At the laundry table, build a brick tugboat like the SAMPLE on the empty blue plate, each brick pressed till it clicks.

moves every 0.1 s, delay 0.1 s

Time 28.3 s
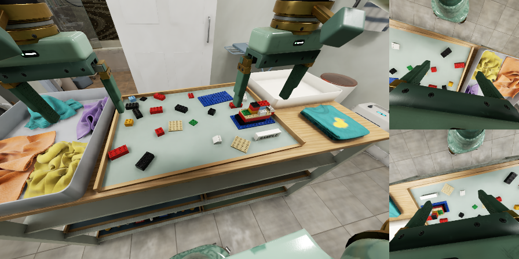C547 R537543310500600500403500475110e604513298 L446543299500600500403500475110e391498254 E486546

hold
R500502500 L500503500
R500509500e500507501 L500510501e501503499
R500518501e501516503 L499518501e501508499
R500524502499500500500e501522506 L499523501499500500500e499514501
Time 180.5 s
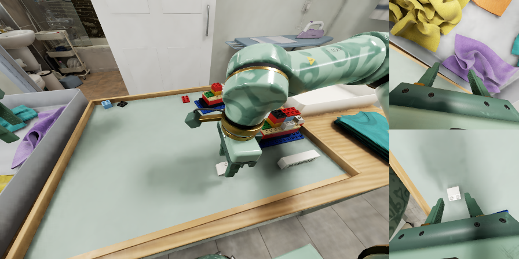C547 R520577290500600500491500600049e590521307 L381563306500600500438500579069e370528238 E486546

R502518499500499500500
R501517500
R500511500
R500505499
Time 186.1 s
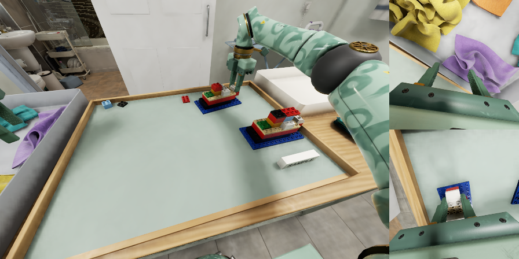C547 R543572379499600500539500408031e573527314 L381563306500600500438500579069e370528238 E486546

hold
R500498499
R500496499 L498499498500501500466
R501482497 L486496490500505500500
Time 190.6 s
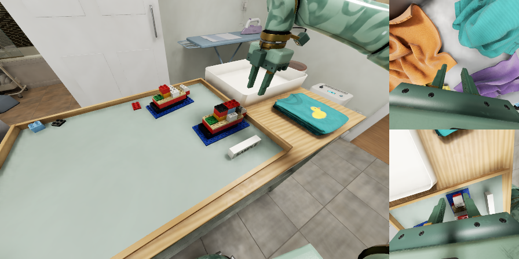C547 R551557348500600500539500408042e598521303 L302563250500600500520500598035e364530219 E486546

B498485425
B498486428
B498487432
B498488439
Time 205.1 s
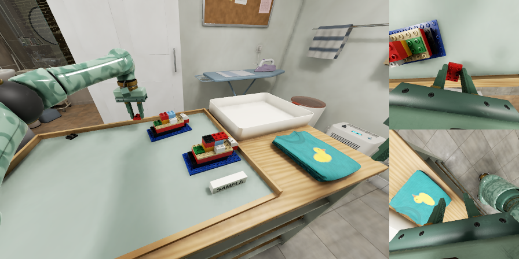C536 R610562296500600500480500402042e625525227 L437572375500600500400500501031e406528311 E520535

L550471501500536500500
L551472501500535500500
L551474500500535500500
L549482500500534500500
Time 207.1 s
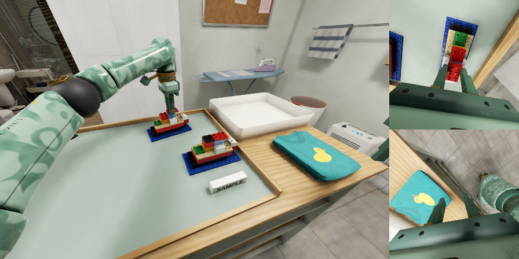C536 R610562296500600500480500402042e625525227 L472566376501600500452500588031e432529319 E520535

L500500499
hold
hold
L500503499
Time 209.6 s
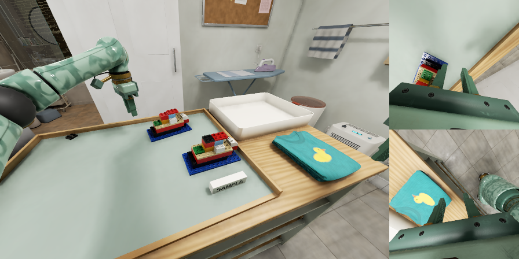C536 R610562296500600500480500402042e625525227 L430567370501600500428500569034e399531307 E520535

L439511490499488500500
L439511490499488500500
L439510491500488501500
L439510491500488501500
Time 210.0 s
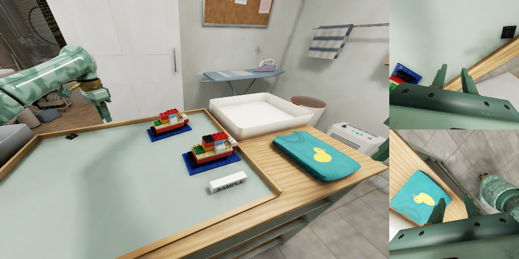C536 R610562296500600500480500402042e625525227 L399573365501600500415501552034e384536296 E520535

L439511491500488501500
L440511491500488500500
L446510492500489500500
L455508493500491501500
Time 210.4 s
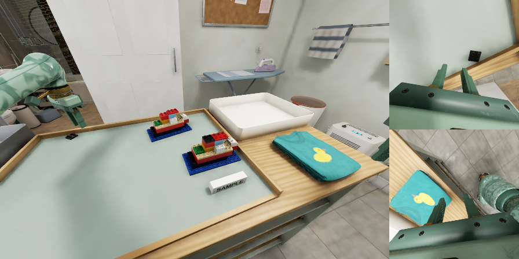C536 R610562296500600500480500402042e625525227 L376577362501600500407501537034e380539292 E520535

L474507496501495501500
L492506499
L500504500500500501500
L501502501
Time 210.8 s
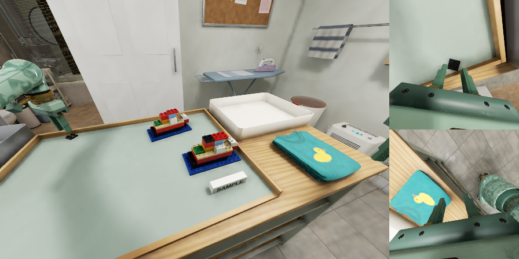C536 R610562296500600500480500402042e625525227 L363581359501600500404501529034e379540291 E520535

hold
L501500500
hold
hold
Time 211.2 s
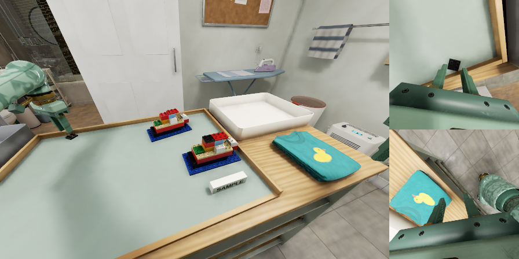C536 R610562296500600500480500402042e625525227 L363582360500600500404500529034e379540291 E520535

L500503500500501500496
L500506500
L500510500
L500512499e497499496
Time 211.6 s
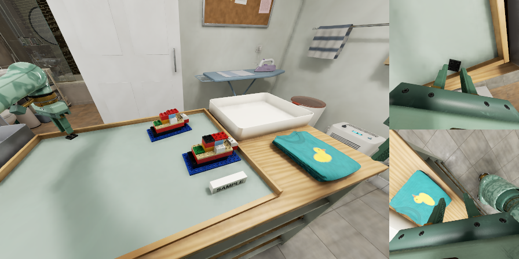C536 R610562296500600500480500402042e625525227 L363583360500600500405500530030e379540291 E520535

L500510499e498499497
L500507499
L500505500
L500503500500500500470
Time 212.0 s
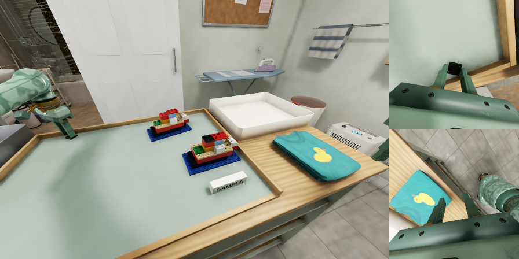C536 R610562296500600500480500402042e625525227 L363588360500600500405500530030e378541290 E520535

hold
L500499499
hold
L500496500
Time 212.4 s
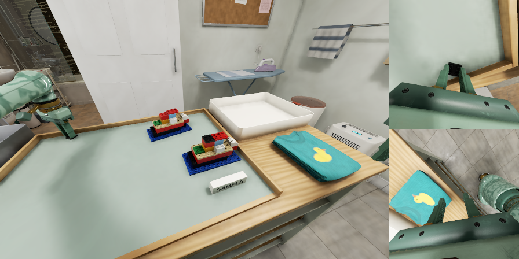C536 R610562296500600500480500402042e625525227 L363589360500600500405500530025e378541290 E520535

L501481500501501500500
L507466500501503500500
L526466502500507500500
L545474505499511500500
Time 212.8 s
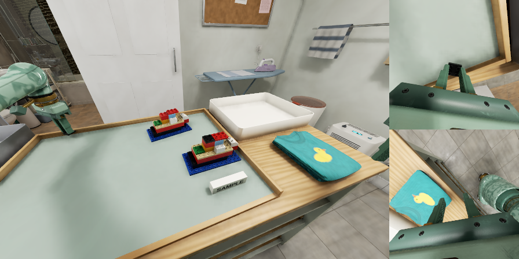C536 R610562296500600500480500402042e625525227 L365581360500600501405500532024e379539290 E520535

L555482506499512500500
L559486506500512500500
L560487506500513499500
L561488506499513499500
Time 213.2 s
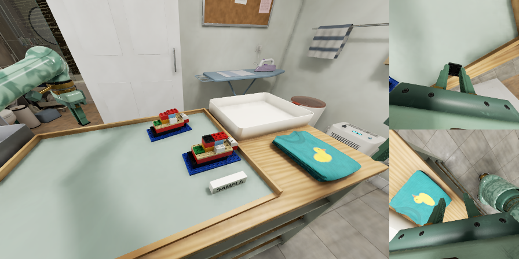C536 R610562296500600500480500402042e625525227 L387572363499600501412499548024e382536293 E520535

L561488506499512499500
L560488506500512500500
L559488506500513500500
L559488506500513499500
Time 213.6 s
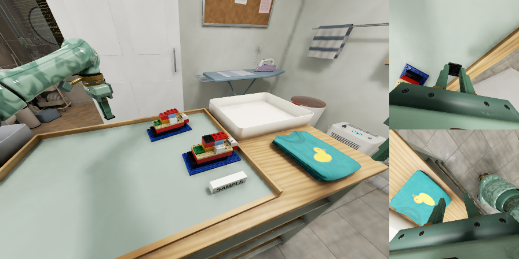C536 R610562296500600500480500402042e625525227 L414566366500600500423500564024e390532301 E520535

L559488506500512499500
L559488506500512499500
L559488506500513499500
L558489506501512500500
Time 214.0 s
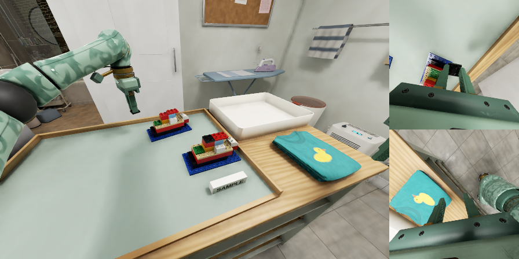C536 R610562296500600500480500402042e625525227 L440561369500600499437501578024e405528310 E520535

L551496505501511500500
L540503503500509499500
L522506502500505499500
L506506500
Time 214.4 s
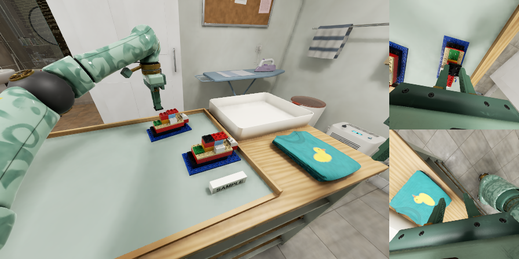C536 R610562296500600500480500402042e625525227 L464560371500600499452501588024e423526316 E520535

L500504499
L499502500
hold
hold
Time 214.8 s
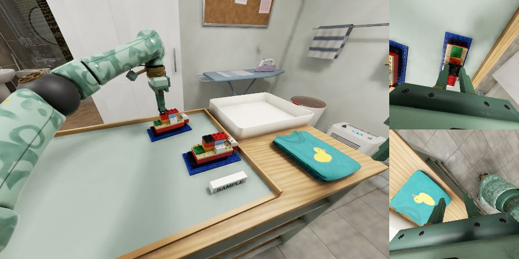C536 R610562296500600500480500402042e625525227 L464562372501600500452501588024e422527317 E520535

L499499499
hold
L500500499
L500504499
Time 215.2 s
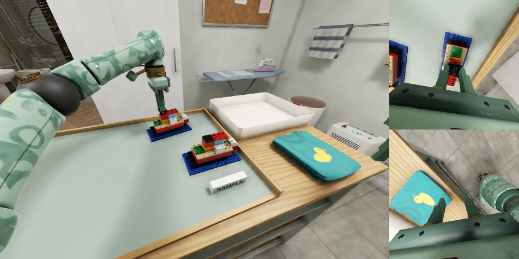C536 R610562296500600500480500402042e625525227 L464562372501600500452501588024e422527317 E520535

L500509500
L501508500
L501505500
hold
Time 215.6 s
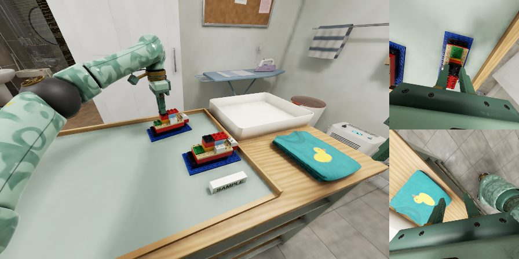C536 R610562295500600500480500402042e625525227 L465565372501600500452501588024e422529317 E520535

hold
L500500499
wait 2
L500503499
L500506499
L500509499
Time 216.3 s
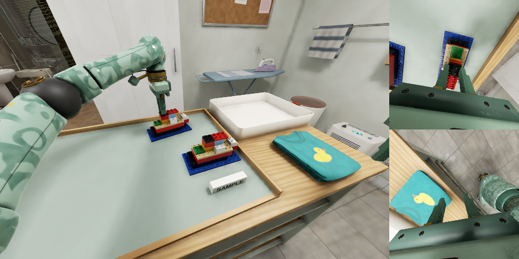C536 R610562296500600500480500402042e625525227 L465565372501600500452500588024e422529317 E520535

L500511499
L499509499
hold
hold
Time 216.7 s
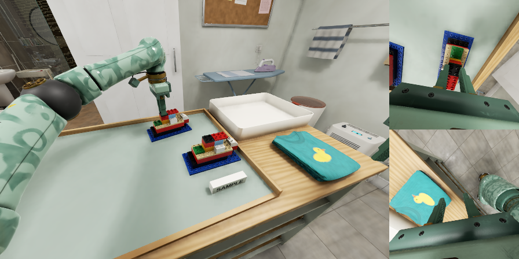C536 R610562296500600500480500402042e625525228 L465566372501600501452500588025e421530317 E520535

L499504499
L499500499500500500512
L500499499
hold
hold
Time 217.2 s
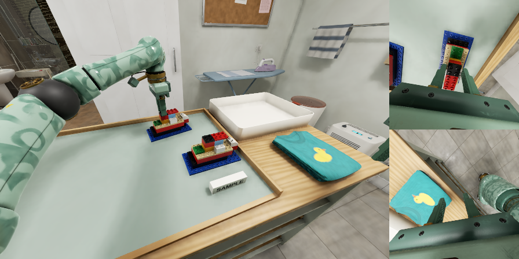C536 R610562295500600500480500402042e625525227 L465566372501600501452500588037e421530317 E520535

L499497499
L499483499
L497470499
L482474498
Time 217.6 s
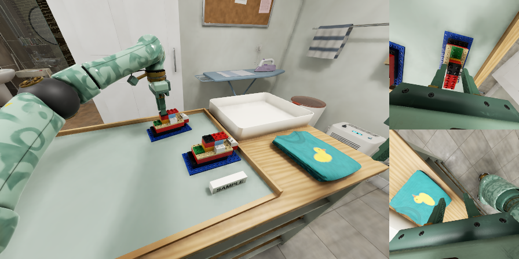C536 R610562295500600500480500402042e625525227 L464563372501600501452500588037e421528316 E520535

L464489497500500501540
L453505497499500501540
L451516496499500500540
L451521496500500500515
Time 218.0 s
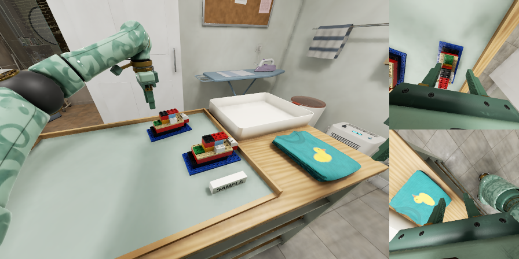C536 R610562296500600500480500402042e625525227 L451558371501600500452500588075e413526314 E520535

L450521496
L450522496
L453522496
L466521497
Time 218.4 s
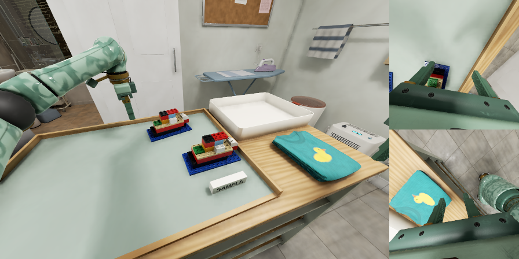C536 R610562296500600500480500402042e625525227 L429568369501600501452500588090e398533307 E520535

L479519498
L491511499500500501500
hold
L500499499
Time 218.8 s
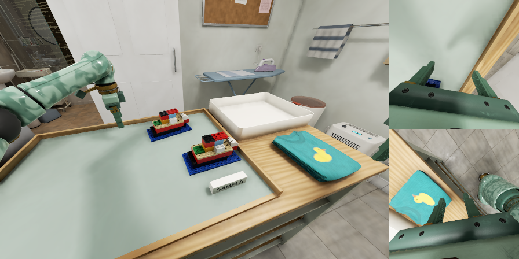C536 R610562295500600500480500402042e625525227 L419575368500600500452500588090e392538303 E520535

hold
hold
hold
hold
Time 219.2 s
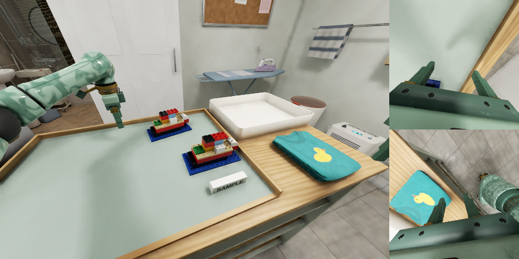C536 R610562296500600500480500402042e625525227 L419575368500600500452500588090e392538304 E520535

hold
hold
hold
hold
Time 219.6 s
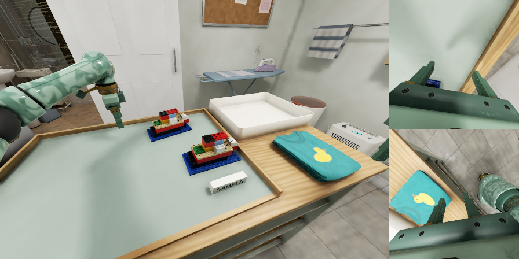C536 R610562296500600500480500402042e625525227 L419575368500600500452500588090e392538304 E520535

done
